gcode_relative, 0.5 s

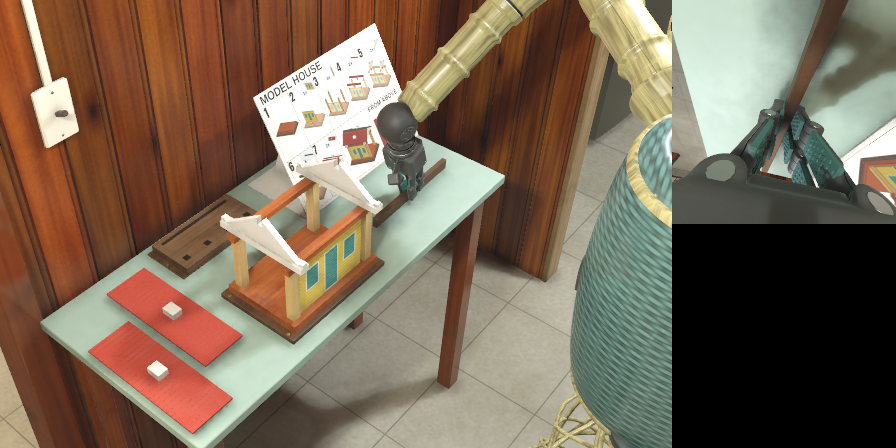R 626 -438 28, -9 -31 -95, 97 -26 0, 11. Camera 168 1061 1302, 30 -68 -67, -92 -40 0

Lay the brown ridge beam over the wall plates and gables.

G91 G1 X4.9 Y9.7 Z82.4 A-0.2 B-1.1 C-0.4 S0.0
